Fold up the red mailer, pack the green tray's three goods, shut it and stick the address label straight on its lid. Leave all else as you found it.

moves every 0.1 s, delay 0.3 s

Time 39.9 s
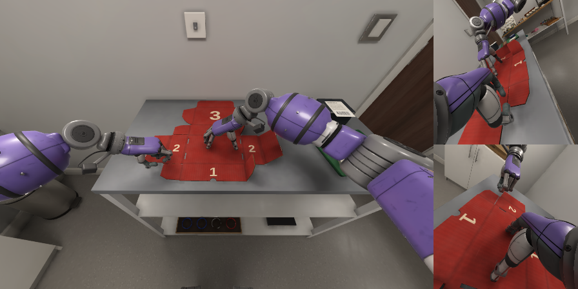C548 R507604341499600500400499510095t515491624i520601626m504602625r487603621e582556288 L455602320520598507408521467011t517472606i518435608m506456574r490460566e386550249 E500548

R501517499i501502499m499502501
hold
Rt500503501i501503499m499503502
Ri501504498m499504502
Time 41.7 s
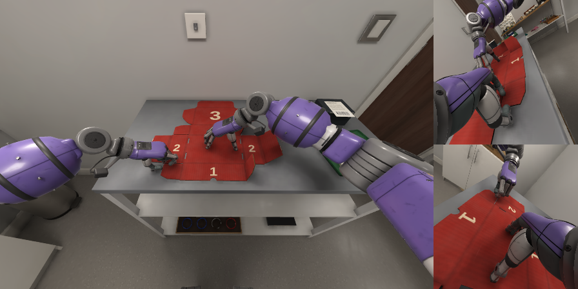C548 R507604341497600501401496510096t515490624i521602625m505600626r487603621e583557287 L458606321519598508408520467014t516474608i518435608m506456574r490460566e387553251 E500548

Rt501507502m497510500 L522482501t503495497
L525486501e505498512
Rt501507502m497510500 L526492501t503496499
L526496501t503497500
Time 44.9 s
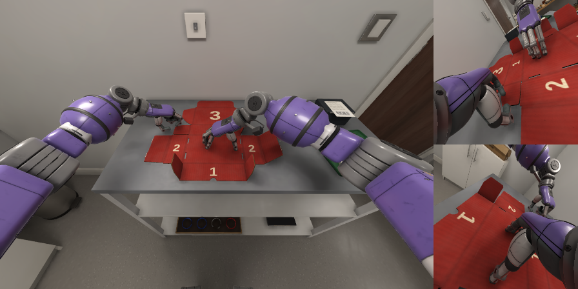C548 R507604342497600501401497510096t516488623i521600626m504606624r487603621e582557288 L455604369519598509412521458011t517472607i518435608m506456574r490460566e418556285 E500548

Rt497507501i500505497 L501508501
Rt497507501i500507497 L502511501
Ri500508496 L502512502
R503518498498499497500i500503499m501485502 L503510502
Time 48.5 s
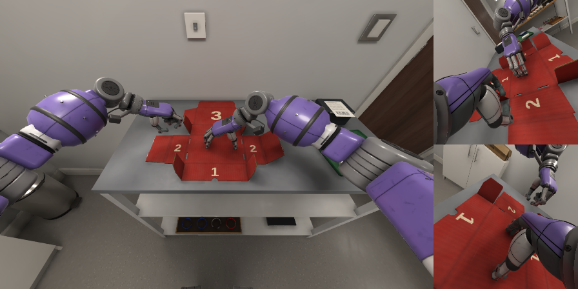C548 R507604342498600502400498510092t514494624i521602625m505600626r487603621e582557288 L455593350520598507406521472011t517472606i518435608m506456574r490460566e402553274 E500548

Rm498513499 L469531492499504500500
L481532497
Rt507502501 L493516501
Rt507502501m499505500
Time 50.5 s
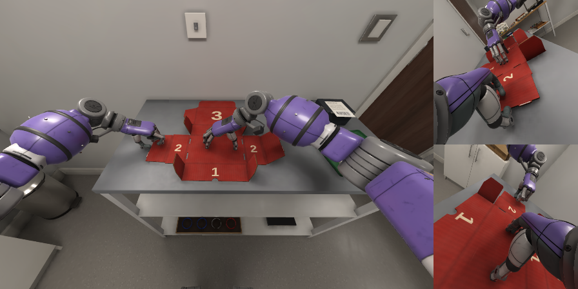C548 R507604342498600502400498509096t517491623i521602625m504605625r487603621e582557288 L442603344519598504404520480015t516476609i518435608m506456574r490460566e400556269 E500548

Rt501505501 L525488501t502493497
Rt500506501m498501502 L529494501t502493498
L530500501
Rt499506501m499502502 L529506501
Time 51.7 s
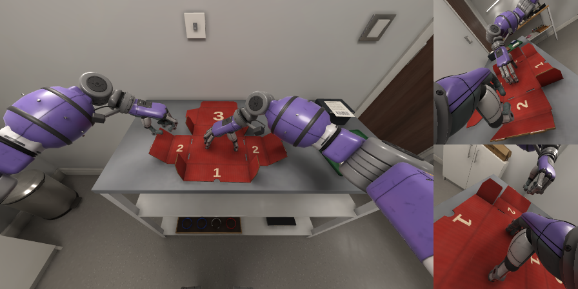C548 R507604341497600502401497510096t518490623i521602625m504600625r487603621e582557288 L457585343520598505404521480010t518471607i518435608m506456574r490460566e399551272 E500548

Rm498507501
Rt494506501
Rm498508500
L499503504
Rt494506500m498509500 L499503505
Rt493506500
Rm499509500
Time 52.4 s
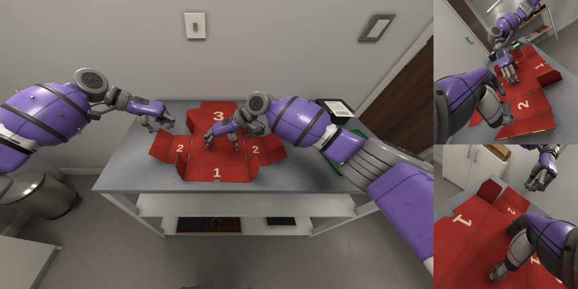C548 R507604341497600501401497510096t518490623i521602625m504600626r487603621e582557288 L456584343520598504404521480011t518472607i518435608m506456574r490460566e399551272 E500548

Rt493506501m499509501
Rt492506501m499509501
Rm499510501
Rt492507501
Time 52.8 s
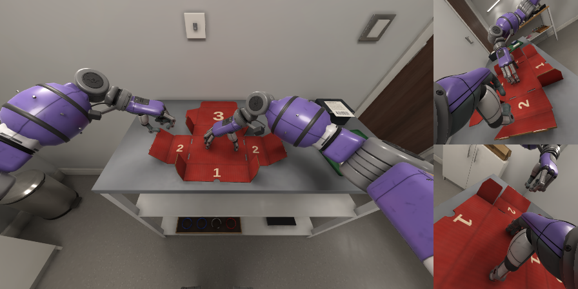C548 R507604341497600501401497510095t516491623i521602625m504600625r487603621e582557288 L456585344520598504404521480011t518472607i518435608m506456574r490460566e400551272 E500548

Rt493506500
Rm498512500
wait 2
Rm498512499
hold
Rm498512499 Lt500501501i499498503m500500501
Rt496504500m499509500 Lt500508509i499489511m499499513r500501506
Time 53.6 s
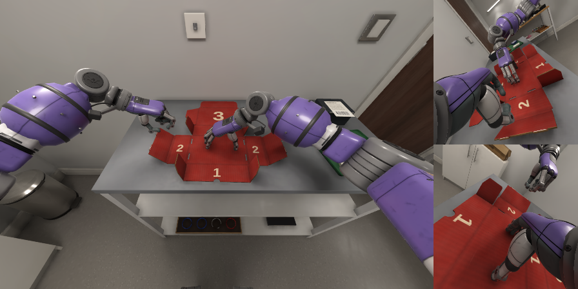C548 R507604341497600501401497510094t514492623i521602625m504601625r487603621e582557288 L456585344520598504404521480011t518472607i518435608m506456574r490460566e400551272 E500548

Rm499508500 Lt500520517i500474517m498487534r499500526
Lt499532515i502466512m498458546r498474550
Rt496505501m499505501 Lt498531507i504473504m499446535r497437547
Rm499504501 Lt498521500i504487499m500453516r498435527
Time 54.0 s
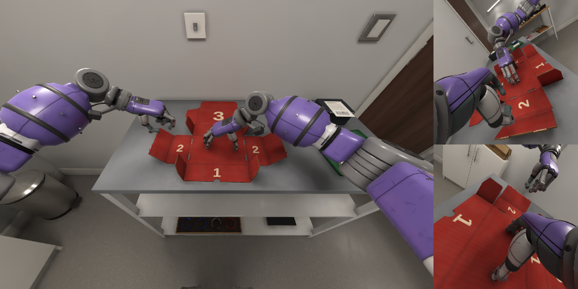C548 R507604341498600501401498510096t514492623i521602625m504606625r487603621e582557288 L456585344520598504404521480026t518480616i517422620m505455590r490462575e400551272 E500548

Lt498510498i502496499m500474502r500464506
Rm499504501 Lt499503499m500488500r500486498
Rt497506501m499503501 Lr500494499
Rm500503501 L501502499501501501500t500493501i500507501m500504500r500499499
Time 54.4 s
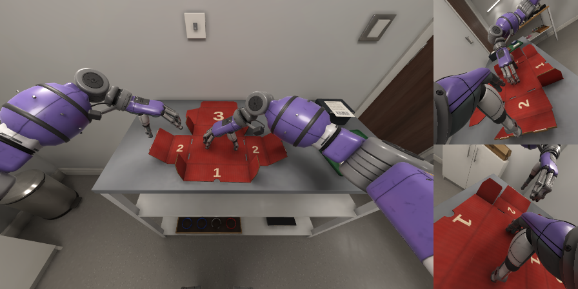C548 R507604341498600501401498510096t514491623i521602625m504605625r487603621e582557288 L456585344520598504404521480096t516511623i521395624m504398625r487399623e400551272 E500548

L510499482506503504500t500487501i500512501m500511500r500508500e486495486
Rm500502501 L520495463511505508500t500484501i500515501m500512500r500511500
L525493453513506510500t500487500i500512500m500512500r500511500
Rm499501501 L526494451514507510500t500487500i500512500m500512500r500511500
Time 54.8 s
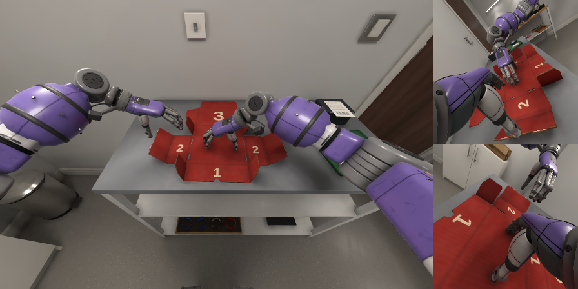C548 R507604341498600501401497510096t515491623i521602625m504605625r487603621e582557288 L458585341518598508403519483090t515505624i521402625m504399625r488398622e397550270 E500548

Rt497506501 L524497454513507510500t500486500i500512500m500512500r500511500
Rm499500501 L522502458512506509500t500486500i500512500m500512500r500511500
L515515473508504506500t500488500i500512500m500512500r500511500
Rm500499501 L507527489t500492500i500505500m500512500r500512500
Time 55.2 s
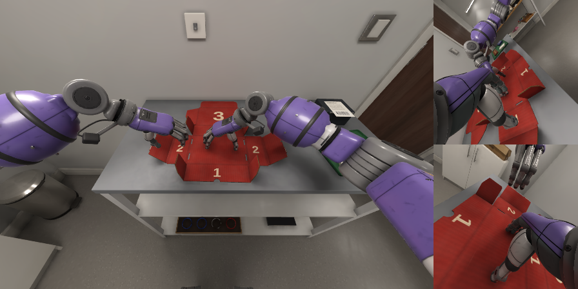C548 R507604341498600501401498510096t515490623i521602625m504605625r487603621e582557288 L468582321504596527400505494057t515488624i521418625m504415625r488413622e389547260 E500548

Rm500499502 L502534498500501500500t500499500i500505500m500505500r500511500
Rm500498502 L500534501t500498500m500505500r500506500
Rt497506501 L500521501i500503500m500501500r500503500
Rm500498502 L500508501t500489498i500507499m500503499
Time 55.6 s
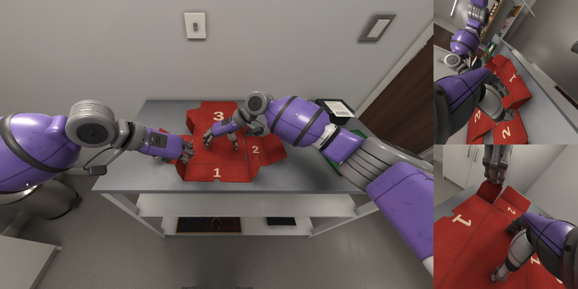C548 R507604341498600501401498510096t515490623i521602625m504605625r487603621e582557288 L472591313500594534400500498034t515477624i521428625m504428625r488427622e389550257 E500548

Rm500497502 Lt500499500i500501500m500501500
Lt500494499i500504499m500503499r500505500
Rm500496502 Lt500502501i500501500m500501500r500503500
Lt500498500i500502500m500504500r500504500
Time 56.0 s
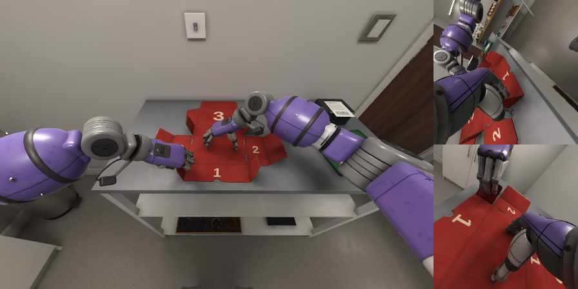C548 R507604341498600501401498510096t515490623i521602625m504604625r487603621e582557288 L472596313500594534400500499024t515471623i521434625m504431625r488430622e389552256 E500548

Lt500495499i500503500m500501500
Rm500495502 Lt500500501i500500501m500501500
Lt500498500i500501500m500501500
Lt501490497i500506498m500504499
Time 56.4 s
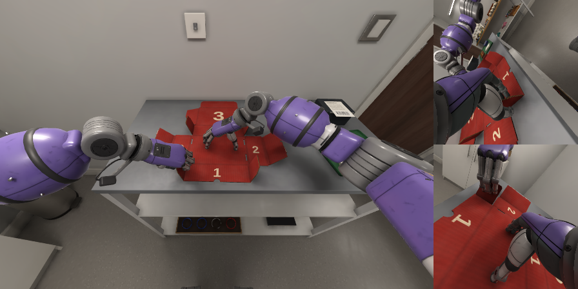C548 R507604341498600501401498510096t515490623i521602625m504604625r487603621e582557288 L472596313500594534400500498020t515470624i521436625m504434625r488434622e389552256 E500548

Rt498507502m500494503 Lt500499500i500501500m500499501
Lt499501501i500501501m500501501r500504500
Lt499502502i500501501m500503501r500506500
Rt498507501 Lt500498501i500505500m500505500r500506500
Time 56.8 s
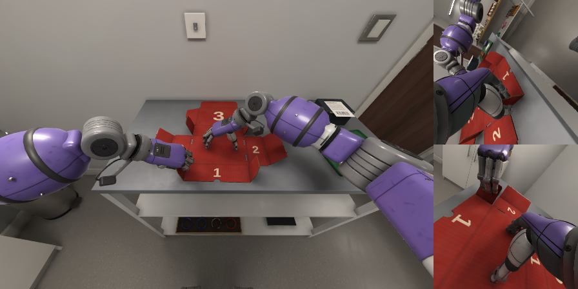C548 R507604341498600501401497510096t515489623i521602625m504604625r487603621e582557288 L472596313500594534400500498011t516464622i521439624m504436624r488435622e389552256 E500548

Lt500496500i500506500m500506500r500506499
Rm501494502 Lt500495500i500505500m500506500r500506499
Lt500495500i500505500m500505500r500506500
Rt497506501 Lt500495500i500506500m500506500
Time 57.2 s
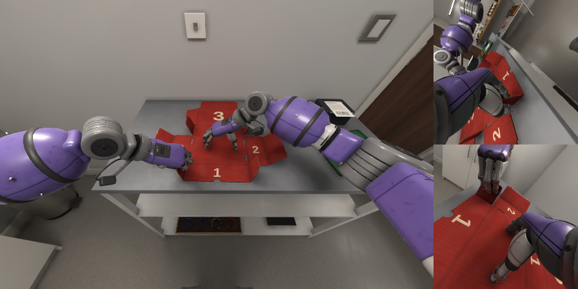C548 R507604341497600502401497510096t515489623i521602625m504603625r487603621e582557288 L472596313500594534400500498011t515466625i521441625m504439626r488441622e389552256 E500548

Rm500493502 Lt500499500i500503500m500506500r500504500
Rm500492502 Lt500498499i500503499m500501499r500503500
Lt501488496i500508497m500502498r500504500
Lt502478491i499513495m500504497
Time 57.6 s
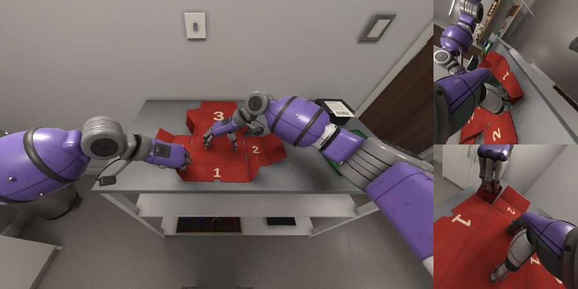C548 R507604342497600502401497510096t515490623i521602625m504604625r487603621e582557288 L472596313500594534400500498001t515462625i521445627m504445626r488447622e389552256 E500548

Lt503472488i499516493m500506497r501504498
Rm500492503 Lt503474488r501506497
hold
Rm500491503 Lt502475489i497516493r501505498
